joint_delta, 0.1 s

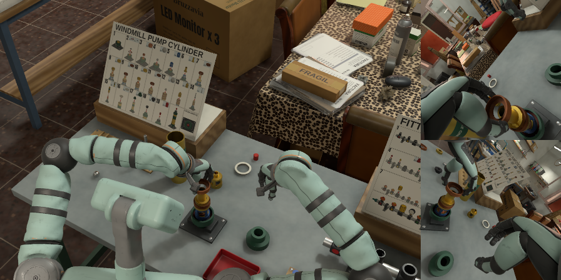R joints 110 117 -50 125 144 -94 52, 419 -303 240, 0 0 -100, 94 35 0, 33, tips 13 17 104, 20 62 106, 5 62 105. L joints 136 36 -74 101 112 -90 95, 467 -119 189, 0 0 -100, -85 53 0, 44, tips 13 -11 104, 20 -68 105, 5 -67 105. Torso joints 101. Base. Camera -414 -245 1214, 72 8 -69, 10 -100 -1

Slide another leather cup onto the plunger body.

R500500500500500500500501t500500500 L498501499504496502502485t500489499i499506500m500505499 B500500500
